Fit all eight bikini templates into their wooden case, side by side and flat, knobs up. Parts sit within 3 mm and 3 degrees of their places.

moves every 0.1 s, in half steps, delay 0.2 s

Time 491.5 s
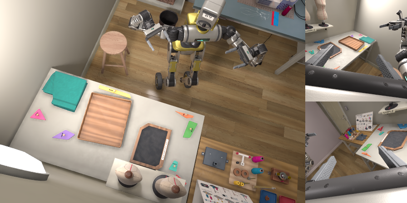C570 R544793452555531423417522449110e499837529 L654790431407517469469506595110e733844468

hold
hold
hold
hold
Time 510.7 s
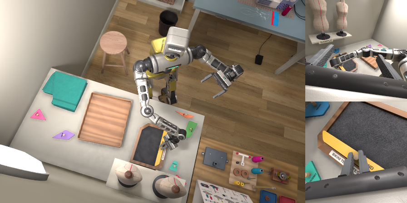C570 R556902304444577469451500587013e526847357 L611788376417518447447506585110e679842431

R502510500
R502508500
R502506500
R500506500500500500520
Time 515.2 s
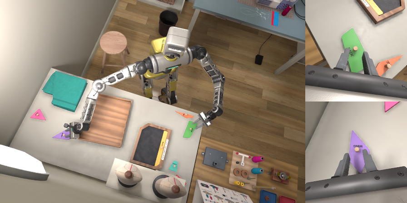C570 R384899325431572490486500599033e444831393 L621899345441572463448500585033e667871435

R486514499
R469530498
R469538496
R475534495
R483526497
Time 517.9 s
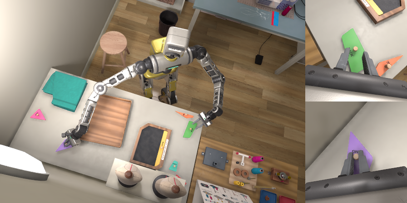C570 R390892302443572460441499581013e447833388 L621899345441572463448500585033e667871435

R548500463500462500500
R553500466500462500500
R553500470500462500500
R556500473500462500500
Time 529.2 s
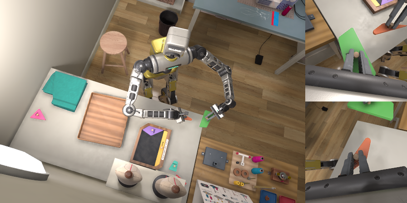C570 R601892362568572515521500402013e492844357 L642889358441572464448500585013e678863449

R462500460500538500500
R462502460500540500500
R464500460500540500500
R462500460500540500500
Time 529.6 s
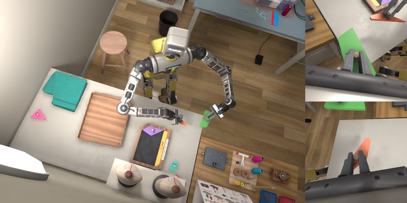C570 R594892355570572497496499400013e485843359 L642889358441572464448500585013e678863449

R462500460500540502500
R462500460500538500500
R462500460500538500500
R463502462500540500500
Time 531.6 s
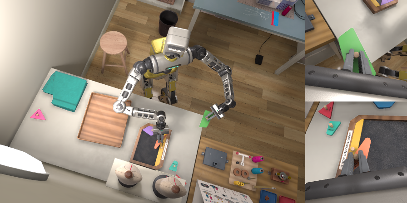C570 R551892311501572431400500498013e480850363 L642888358441572464448500585013e678863449

R463500462498540500500
R463500462500540500500
R463498462500538500500
R461500463500538500500e524484485
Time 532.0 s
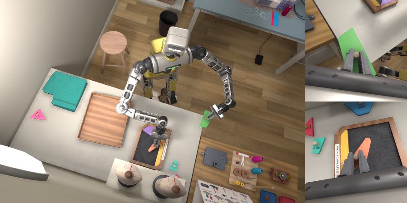C570 R544893303483572433403499524013e484851362 L642889358441572464448500585013e678863449

R463500462500538500500e527470481
R463498462500538500500e529470480
R463500464500538500500e530474484
R461500463500538500500e534478486
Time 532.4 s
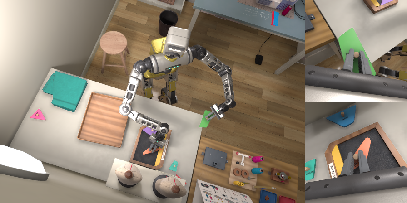C570 R535892294462572442416500554013e491847358 L642889358441572464448500585013e678863449

R463500462500538500500e539486489
R463502462500538500500
R465506464500538500500
R468522469500532500500
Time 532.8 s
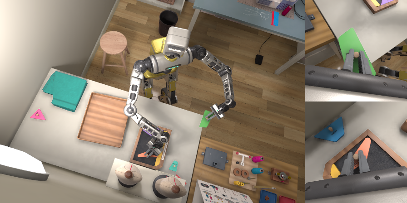C570 R527893287449573454432500574013e497844356 L642889358441572464448500585013e678863449

R475538476498524500500
R485544486498514500500
R495540495
R500524500
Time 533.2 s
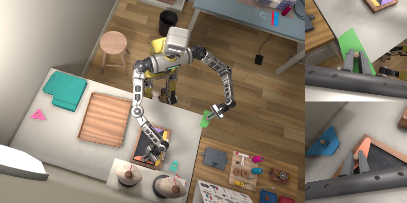C570 R521900280440572466451500587013e511846355 L642889358441572464448500585013e678863449

hold
hold
hold
R498502498
R498504498500500502500
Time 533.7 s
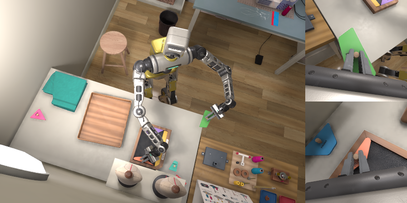C570 R521903280440572466451500587013e512847356 L642889358441572464448500585013e678863449

R500508500
R500512500
R498512498
R495508497
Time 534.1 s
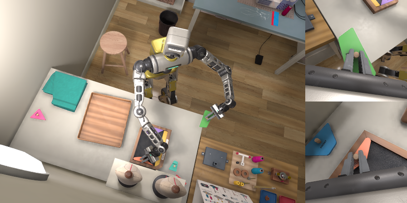C570 R521904280439572466451499587013e513848356 L642889358441572464448500585013e678863449

R497506496
R498504498500500500520
hold
hold
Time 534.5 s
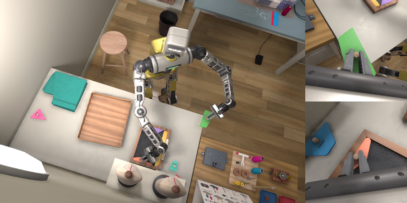C570 R520906280439572466451499587014e514849356 L642889358441572464448500585013e678863449

hold
hold
hold
R500478500 L479500484500492500500
R503454504 L453500468500482500500
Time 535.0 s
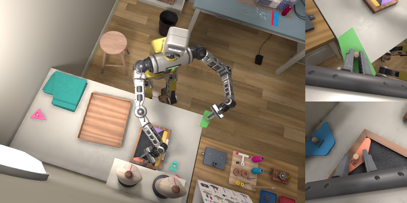C570 R520906280439572466451499587033e514849356 L642889358441572464448500585013e678863449

R510438519500498500500 L435498457500476500500
R519436539502496500500e450462493 L428498452498474500500
R524446553500494500500e450464495 L440498460498478500500
R525462558500494500500e461472497 L458498473500484500500
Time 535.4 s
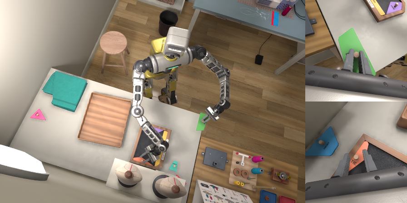C570 R522896283440572465450499586033e509845355 L632889351447572457437500577013e675865445

R523474549502494500500e475478498 L479498486500492500500
R517482536
R508492519
R503500506500500500500
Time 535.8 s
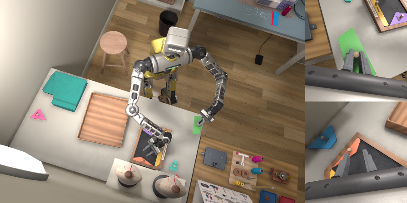C570 R527887294442572463446499584033e500838354 L624888346451572451429500571013e672867439

hold
hold
R500500500 L500500500 B500500499
B502500492
B506500480
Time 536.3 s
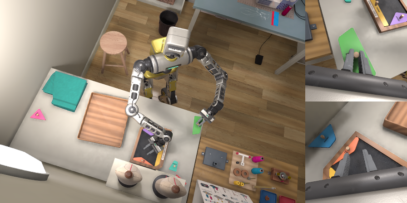C570 R527887295442572463446499584033e499838354 L624888346451572451429500571013e672867439

R498500500 B511500465
L498500498 B514499451
R496502499 L498500499 B517499441
B519499434
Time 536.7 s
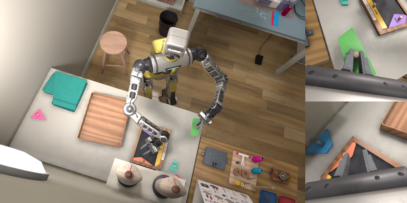C570 R516887295439572467452499588033e490838357 L616888338447572455435500576013e670867424

L499500498 B520499429
R500500500 B521498427
B520498429
B519499434
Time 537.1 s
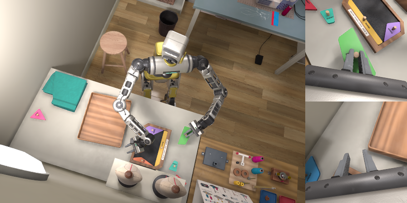C570 R485887299433572480471499596033e473838365 L592888321439572467452500588013e663867393

B516500443
B513500453
B510499466
R503498500 B506499480
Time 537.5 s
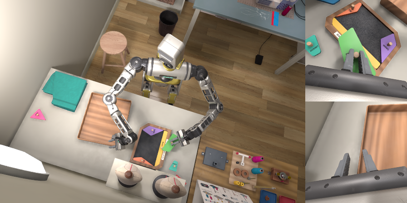C570 R458887308431572493490499599033e459838375 L568888309434572479469500595013e652867368

L503500500
R504498499 L506500500
hold
hold
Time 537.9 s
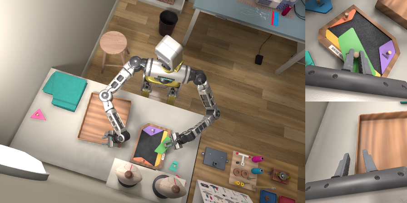C570 R451887311431572497495499600033e457838377 L561888307433572482474500597013e649867364

hold
hold
L475502498500492500500
L445504497500484500500
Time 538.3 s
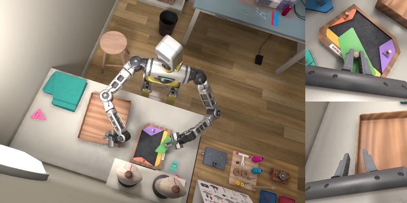C570 R452887311431572497495499600033e457838377 L561888307433572482474500597013e649867364

L420508495500478500500
L405508494500474500500
L400508493500470500500
L400510493500470500500
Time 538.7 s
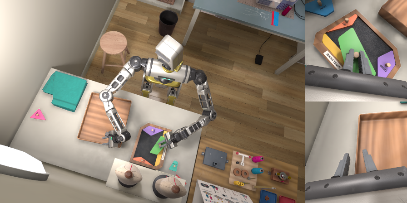C570 R452887311431572497495499600033e457838377 L545890306437572472460500592013e637870360

L403514494500472500500
L410520496498474501500
L434534496498480501500
L461546497500488500500
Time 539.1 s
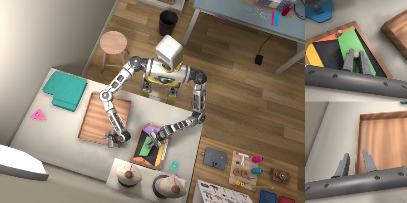C570 R452887311431572497495499600033e457838377 L526892304443573461443500582013e622873357

L483544499
L496534501
L501518502
hold
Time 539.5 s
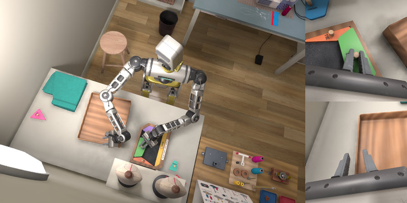C570 R452887311431572497495499600033e457838377 L519902304446572457437500578013e612876359

hold
L502502499500498500500
L502504499
L500508500500498500500
L500512500
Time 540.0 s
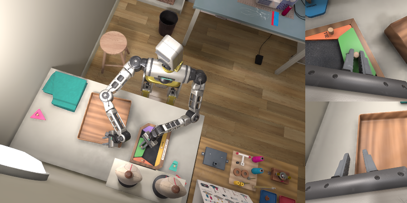C570 R452887311431572497495499600033e457838377 L519903304446572456437500577013e612877360

L497510500
L496508498
hold
L500504500500500500520
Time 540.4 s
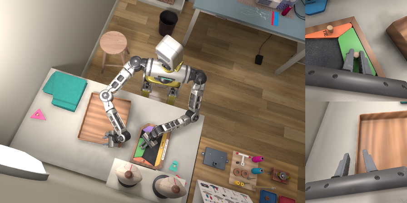C570 R452887311431572497495499600033e457838377 L518905304447572456436500577013e611877360

L500502500
hold
hold
hold
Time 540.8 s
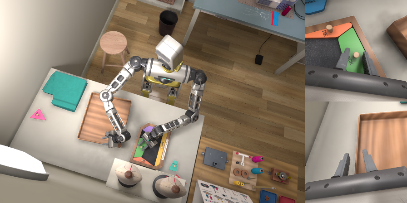C570 R452887311431572497495499600033e457838377 L518906304447572456436500577033e611877360

hold
L502472499
L510448497
L543448482500498500500
L576464469500494500500
L594480459500494500500
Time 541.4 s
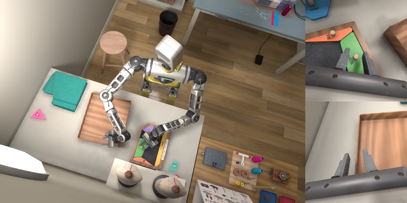C570 R452887311431572497495499600033e457838377 L520899303447572456436500577033e612875359

L597494460500494500500
L598500458500494500500e563496512
L598500458500494500500
L597500460500494500500
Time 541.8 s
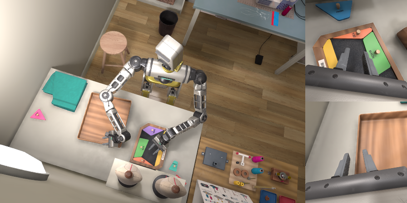C570 R452887311431572497495499600033e457838377 L543895293449572453432500573033e629873359

L598500458500494500500
L598500458500494500500
L598502458500492500500
L594506459500492500500
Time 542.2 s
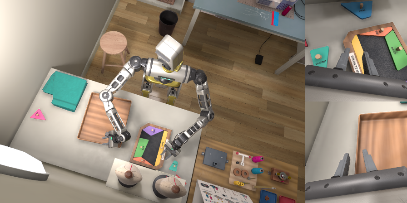C570 R452887311431572497495499600033e457838377 L565895284451572451429500570033e641870362

L587510463500494500500
L566518473
L541522483500498500500
L518516493
